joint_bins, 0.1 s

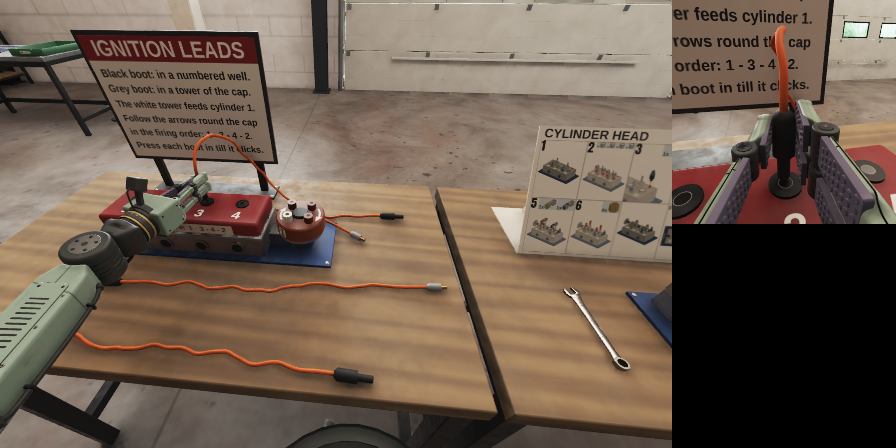R joints -109 88 90 102 7 18 85, 737 383 164, 98 -19 -1, -19 -98 0, 18. Torso joints 560. Base. Camera 240 9 499, 76 8 -65, 11 -99 0

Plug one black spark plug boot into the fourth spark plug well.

128 130 129 129 128 127 127 1 128 128 128 128
